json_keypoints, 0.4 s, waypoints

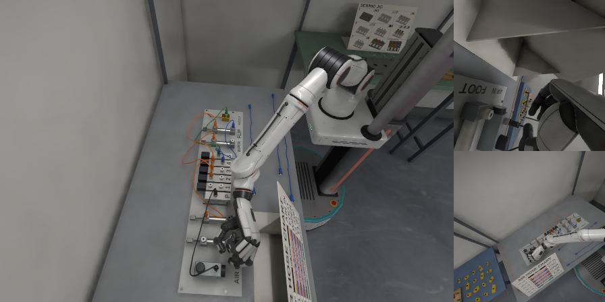R 568 700 118, 60 65 -46, -71 70 7, 9, tips 24 45 154, 25 89 157, 9 62 105, -14 58 93, -31 56 83. Base. Camera 597 859 903, -2 -60 -80, -100 -4 6
{"arm": {"points": [495.2, 621.9, 173.5, 577.7, 689.7, 117.0, 557.5, 709.9, 118.9], "thumb": [23.9, 45.5, 154.3], "index": [25.1, 88.7, 156.8], "middle": [9.2, 62.2, 105.1], "ring": [-14.4, 57.7, 93.2], "little": [-30.8, 56.4, 83.5]}, "base": [0.0, 0.0, 0.000]}

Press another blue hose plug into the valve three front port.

{"arm": {"points": [493.9, 621.3, 208.6, 581.6, 684.8, 152.8, 551.9, 714.5, 155.7], "thumb": [22.9, 33.4, 154.3], "index": [23.1, 99.7, 155.8], "middle": [9.2, 62.4, 105.0], "ring": [-14.4, 56.8, 94.1], "little": [-29.9, 55.1, 84.8]}, "base": [-0.1, -0.1, 0.000]}
